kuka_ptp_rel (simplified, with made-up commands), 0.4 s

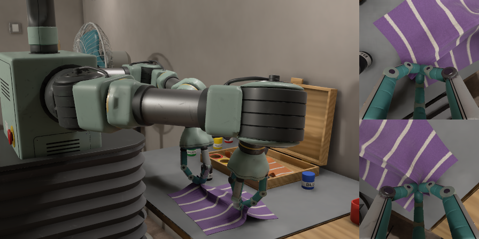R joints 96 64 -107 124 -112 81 -53, 396 -267 43, 1 21 -98, -4 -98 -21, 2, tips 0 -11 145, 8 2 144, -7 3 144. L joints 87 10 -95 107 -122 87 -20, 400 -80 43, 0 -21 -98, -4 -98 21, 0, tips 0 8 143, 7 -1 143, -8 -3 144. Torso joints 258. Base. Camera -166 -958 451, 48 85 -22, 87 -50 -1

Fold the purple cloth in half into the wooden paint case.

R: PTP_REL {A1 0.94, A2 0.08, A3 0.51, A4 0.12, A5 0.64, A6 1.19, A7 -0.48}
R: GRIP(0.0)
R: SET_index({index_x -1.1, index_y 0.1, index_z -0.4})
R: SET_middle({middle_x 1.0, middle_y -0.8, middle_z -0.5})
L: PTP_REL {A1 0.88, A2 0.14, A3 0.55, A4 0.15, A5 0.87, A6 0.52, A7 -0.30}
L: SET_index({index_x -1.1, index_y 1.1, index_z -0.5})
L: SET_middle({middle_x 1.8, middle_y 1.7, middle_z -0.8})
